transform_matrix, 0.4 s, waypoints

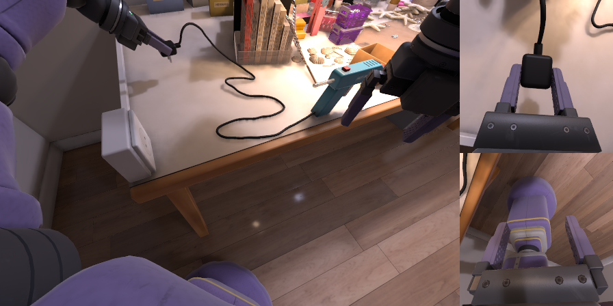R 403 -92 111, 0 0 -100, 0 -100 0, 68. L 525 359 83, 57 -43 -70, -61 -79 0, 35. Camera 166 30 290, 52 22 -82, 39 -92 0
right matrix: 1.000 0.000 -0.002 0.403 0.000 -1.000 -0.002 -0.092 -0.002 0.002 -1.000 0.111; gripper: 0.068
left matrix: 0.555 -0.610 0.565 0.525 -0.430 -0.792 -0.433 0.359 0.712 -0.003 -0.702 0.083; gripper: 0.035

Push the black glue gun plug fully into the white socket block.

right matrix: 1.000 0.001 -0.002 0.403 0.001 -1.000 -0.003 -0.092 -0.002 0.003 -1.000 0.111
left matrix: 0.711 -0.653 0.259 0.474 -0.612 -0.757 -0.228 0.307 0.345 0.004 -0.939 0.099; gripper: 0.025
